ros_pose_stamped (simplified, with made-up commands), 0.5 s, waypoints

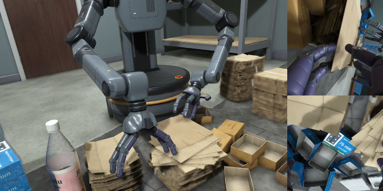R 786 -210 176, 30 -2 -95, -34 93 -13, 151, tips 22 -108 162, 22 109 162, -22 108 162, -22 -108 162. L 508 46 160, 58 -64 -50, 33 -37 87, 18, tips 22 31 176, 22 -6 176, -22 -5 176, -22 57 176. Camera 1359 -318 636, -91 20 -35, 24 97 -9
right_pose: {position: {x: 0.7861, y: -0.2098, z: 0.1765}, orientation: {x: -0.180, y: 0.972, z: -0.037, w: 0.147}}
right_gripper: {position: 0.1513}
right_thumb: {thumb_x: 0.0221, thumb_y: -0.1083, thumb_z: 0.1618}
right_index: {index_x: 0.0221, index_y: 0.1085, index_z: 0.1623}
right_middle: {middle_x: -0.0221, middle_y: 0.1078, middle_z: 0.1624}
right_ring: {ring_x: -0.0221, ring_y: -0.1078, ring_z: 0.1624}
left_pose: {position: {x: 0.5084, y: 0.0458, z: 0.1603}, orientation: {x: 0.809, y: 0.310, z: 0.179, w: 0.466}}
left_gripper: {position: 0.0178}
left_thumb: {thumb_x: 0.0221, thumb_y: 0.0314, thumb_z: 0.1761}
left_index: {index_x: 0.0221, index_y: -0.0056, index_z: 0.1760}
left_middle: {middle_x: -0.0221, middle_y: -0.0052, middle_z: 0.1755}
left_ring: {ring_x: -0.0221, ring_y: 0.0569, ring_z: 0.1759}

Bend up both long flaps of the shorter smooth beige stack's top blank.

right_pose: {position: {x: 0.7859, y: -0.2102, z: 0.1743}, orientation: {x: -0.181, y: 0.971, z: -0.044, w: 0.148}}
right_index: {index_x: 0.0221, index_y: 0.1046, index_z: 0.1651}
right_middle: {middle_x: -0.0221, middle_y: 0.1084, middle_z: 0.1620}
right_ring: {ring_x: -0.0221, ring_y: -0.1085, ring_z: 0.1620}
left_pose: {position: {x: 0.5084, y: 0.0457, z: 0.1601}, orientation: {x: 0.809, y: 0.310, z: 0.178, w: 0.466}}
left_gripper: {position: 0.0066}
left_thumb: {thumb_x: 0.0221, thumb_y: 0.0196, thumb_z: 0.1761}
left_index: {index_x: 0.0221, index_y: -0.0056, index_z: 0.1755}
left_middle: {middle_x: -0.0221, middle_y: -0.0055, middle_z: 0.1756}
left_ring: {ring_x: -0.0221, ring_y: 0.0476, ring_z: 0.1759}
